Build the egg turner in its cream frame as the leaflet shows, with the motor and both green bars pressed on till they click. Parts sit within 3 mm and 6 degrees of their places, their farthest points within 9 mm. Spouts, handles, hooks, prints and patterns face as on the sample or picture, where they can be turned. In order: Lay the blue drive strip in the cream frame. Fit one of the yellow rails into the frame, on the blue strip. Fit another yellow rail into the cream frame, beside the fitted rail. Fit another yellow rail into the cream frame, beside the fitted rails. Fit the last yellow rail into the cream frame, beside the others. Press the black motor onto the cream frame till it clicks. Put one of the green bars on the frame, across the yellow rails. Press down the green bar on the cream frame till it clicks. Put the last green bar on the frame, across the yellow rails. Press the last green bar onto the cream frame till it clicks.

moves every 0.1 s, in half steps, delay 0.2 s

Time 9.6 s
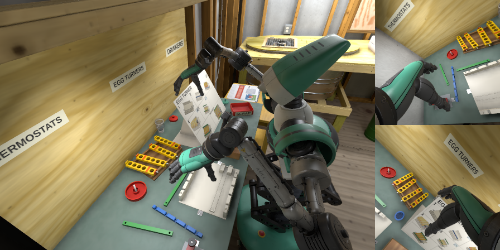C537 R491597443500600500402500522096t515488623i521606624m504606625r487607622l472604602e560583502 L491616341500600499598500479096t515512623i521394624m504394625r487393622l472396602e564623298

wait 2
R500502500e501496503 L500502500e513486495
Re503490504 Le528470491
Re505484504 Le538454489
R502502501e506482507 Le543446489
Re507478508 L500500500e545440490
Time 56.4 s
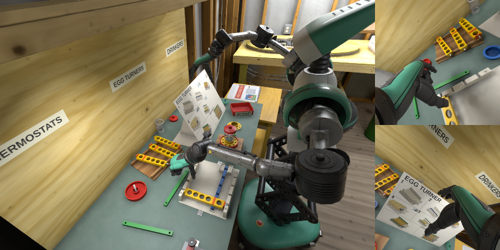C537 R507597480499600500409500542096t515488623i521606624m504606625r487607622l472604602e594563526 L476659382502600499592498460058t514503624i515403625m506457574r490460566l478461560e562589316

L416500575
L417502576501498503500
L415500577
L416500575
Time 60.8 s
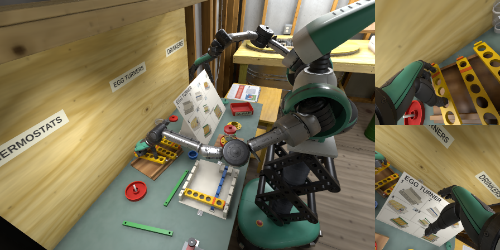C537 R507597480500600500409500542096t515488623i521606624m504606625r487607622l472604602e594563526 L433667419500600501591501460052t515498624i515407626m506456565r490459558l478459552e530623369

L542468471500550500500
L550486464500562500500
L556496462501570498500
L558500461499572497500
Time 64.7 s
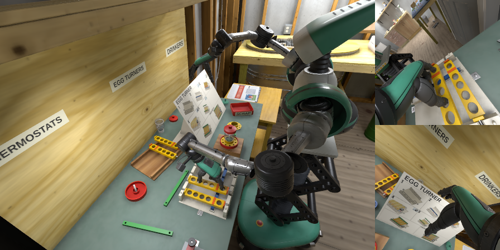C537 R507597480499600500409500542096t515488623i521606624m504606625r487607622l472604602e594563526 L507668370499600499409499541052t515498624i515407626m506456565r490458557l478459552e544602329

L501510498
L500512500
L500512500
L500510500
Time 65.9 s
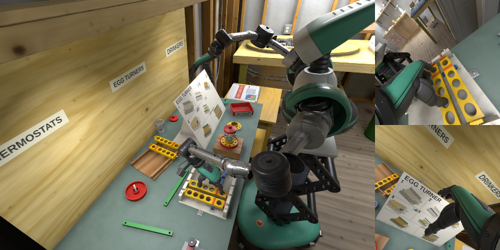C537 R507597480499600500409500542096t515488623i521606624m504606625r487607622l472604602e594563526 L507675370499600499409500542052t515498624i515407626m506456565r490458557l478459552e543604331

hold
Lt501496500i500504500
Lt500499500i500500501
Lt500501500i500499500
Lt500502500i500499500
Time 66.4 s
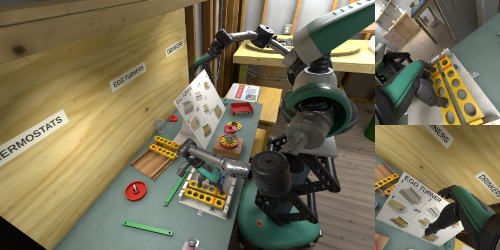C537 R507597480499600500409500542096t515488623i521606624m504606625r487607622l472604602e594563526 L507676370499600499409500542052t515498624i515407626m506456565r489458557l478459552e543604331

L501500498t500503500i500498500
Lt500503500i500497500
L500500500t500503500i500498500m500500502r500500502l500500502
Li500501500m500501505l500501504
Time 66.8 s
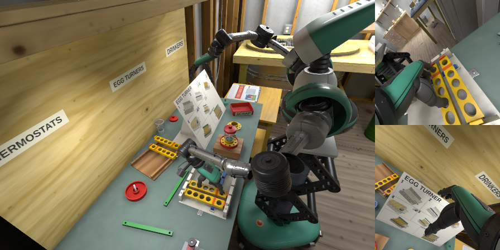C537 R507597480499600500409500542096t515488623i521606624m504606625r487607622l472604602e594563526 L507676370499600499409500542056t515501624i515404626m506456565r490458557l478459552e543604331

Li500501500m500500506r500502506
Lm500500506l501502505
Lm500500505r500501505l501501503
Lr500500502l501501503
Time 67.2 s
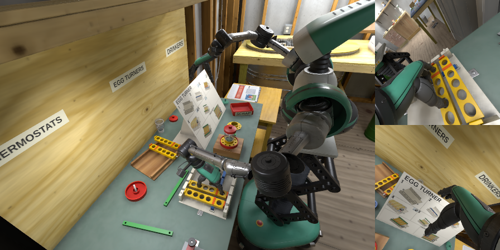C537 R507597480499600500409500542096t515488623i521606624m504606625r487607622l472604602e594563526 L507676369499600499409500542059t515504624i515404626m506456569r490459560l478460555e543604331

Lr500500502
hold
hold
hold
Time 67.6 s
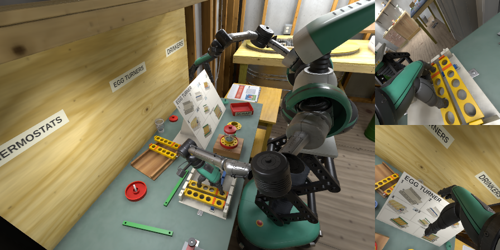C537 R507597480499600500409500542096t515488623i521606624m504606625r487607622l472604602e594563526 L507676370499600499409500542059t515504624i515404626m506456574r490460565l479461559e543604331

hold
hold
hold
hold
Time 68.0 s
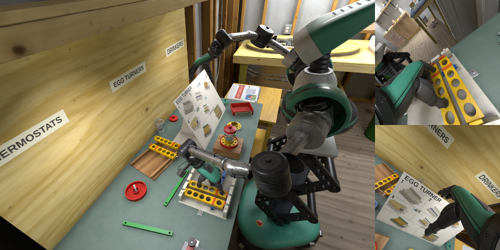C537 R507597480499600500409500542096t515488623i521606624m504606625r487607622l472604602e594563526 L507676370499600499409500542059t515504624i515404626m506456574r490460566l479461560e543604331

hold
L500494500
L500486500500498500500
L500468500500490500500
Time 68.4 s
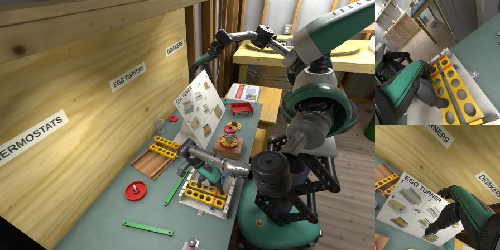C537 R507597480499600500409500542096t515488623i521606624m504606625r487607622l472604602e594563526 L507676370499600499409500542059t515504624i515404626m506456574r490460566l479461560e543604331

L499452502500480500500
L494440508500464500500
L486438515500450500500t500495501i500502500
L476448528500436500500t500493501i500504500
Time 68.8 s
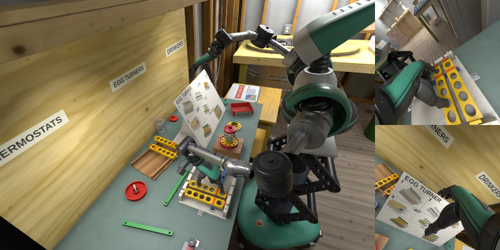C537 R507597480500600500409500542096t515488623i521606624m504606625r487607622l472604602e594563526 L507670370499600499406500535059t515504624i515404626m506456574r490460566l479461560e544603329

L464464543500426500500t500494500
L452482555500420500500i500504500e478498523
L445494560500418500500t500497500i500503500
L444498562502418501500i500504500
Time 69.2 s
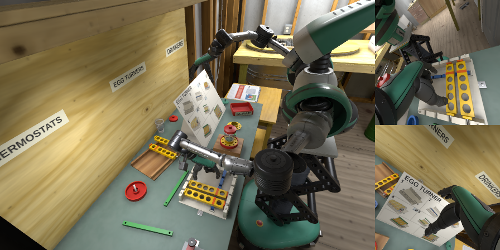C537 R507597480499600500409500542096t515488623i521606624m504606625r487607622l472604602e594563526 L502659375499600498400499493051t515498625i515407626m506456574r490460566l479461560e543602331

L446500563502416501500t500497500i500501500
L444500562502416501500t500493500i500505500m500500498r500499498l500499498
L443502564501416503500t500501500i499500500m500500501r501500500l500499500
L443502564501416503500t500496500i500505500m500500499r500500499l500500499e496496503
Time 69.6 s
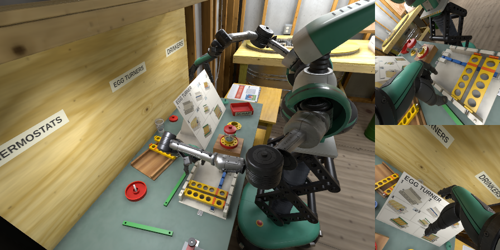C537 R507597480500600500409500542096t515488623i521606624m504606625r487607622l472604602e594563526 L491658388501600498422500438046t515495625i515411626m506456574r490460566l479461560e539602335

L445502565501416503500t500503500i500499500m500500501r500500501l501500501
L443500564501416503500r500500501
L446500563500416504500
L446500563500416504500
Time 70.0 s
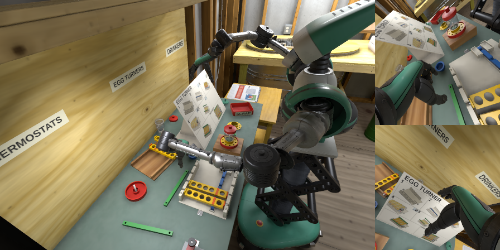C537 R507597480499600500409500542096t515488623i521606624m504606625r487607622l472604602e594563526 L479659401502600499471500404041t515492625i515414626m506456573r490460565l478461559e538602337

L445500565500416504500
L445500565501418503500
L447502565500420504500e476486537
L452510559500426504500
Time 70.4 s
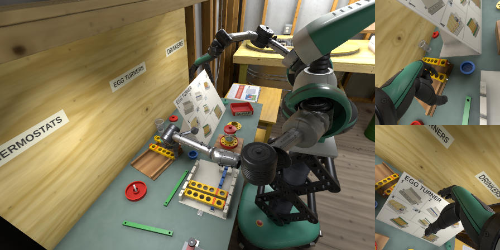C537 R507597480499600500409500542096t515488623i521606624m504606625r487607622l472604602e594563526 L468659415502600499531499405045t515494625i515412626m506456574r490460566l479461559e536602339

L458518551500438504500
L470530535498454504500
L481534522498470504500
L493532510499486502500
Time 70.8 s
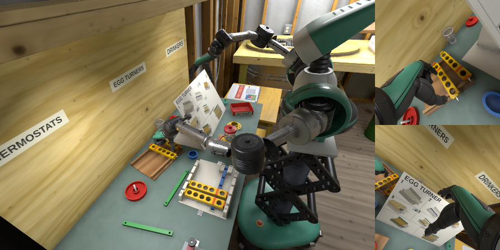C537 R507597480499600500409500542096t515488623i521606624m504606625r487607622l472604602e594563526 L457660427501600501575499434045t515494625i515412626m506456574r490460566l479461559e531601348

L499524502
L501514498
hold
hold
